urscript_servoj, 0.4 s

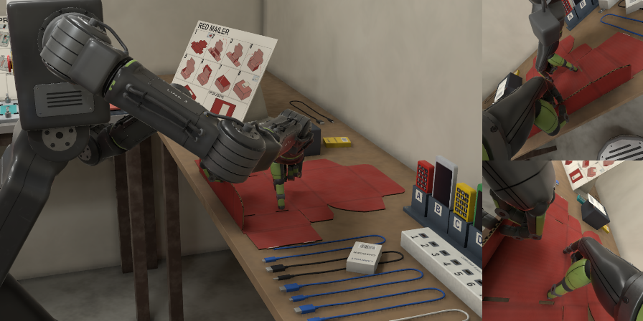R joints 55 30 -75 84 79 -49 -31, 477 -34 815, 0 1 -100, 25 97 1, 62, tips 15 -7 125, 15 96 127, 6 45 63, -10 43 56, -21 41 51. L joints 8 -1 -51 118 -23 -98 44, 350 -22 852, 0 0 -100, -100 -1 0, 0, tips 18 -39 104, 19 -54 105, 7 -43 69, -10 -41 61, -21 -40 56. Torso joints 457. Base. Camera -49 -1480 1471, 27 90 -35, 96 -29 -1
servoj([0.9519, 0.5151, -1.3136, 1.4643, 1.3791, -0.8592, -0.5468]) # right
rq_move(90) # right
set_thumb([0.015, -0.007, 0.125]) # right
set_index([0.015, 0.096, 0.127]) # right
set_middle([0.006, 0.045, 0.063]) # right
set_ring([-0.010, 0.043, 0.056]) # right
set_little([-0.021, 0.041, 0.051]) # right
servoj([0.1328, -0.0140, -0.8880, 2.0570, -0.4065, -1.7136, 0.7619]) # left
rq_move(255) # left
set_thumb([0.018, -0.039, 0.104]) # left
set_index([0.019, -0.054, 0.105]) # left
set_middle([0.007, -0.043, 0.069]) # left
set_ring([-0.010, -0.041, 0.061]) # left
set_little([-0.021, -0.040, 0.056]) # left
set_torso([0.457])
set_base([0.000, 0.000, 0.0000])

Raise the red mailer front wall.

servoj([0.9382, 0.5133, -1.3216, 1.4468, 1.3772, -0.8552, -0.5588]) # right
rq_move(163) # right
set_thumb([0.016, 0.013, 0.128]) # right
set_index([0.016, 0.077, 0.128]) # right
set_little([-0.021, 0.041, 0.052]) # right
servoj([0.1345, -0.0157, -0.8850, 2.0546, -0.4042, -1.7142, 0.7596]) # left
set_thumb([0.019, -0.050, 0.099]) # left
set_index([0.021, -0.045, 0.101]) # left
set_middle([0.007, -0.044, 0.067]) # left
set_ring([-0.010, -0.041, 0.060]) # left
set_little([-0.021, -0.040, 0.055]) # left
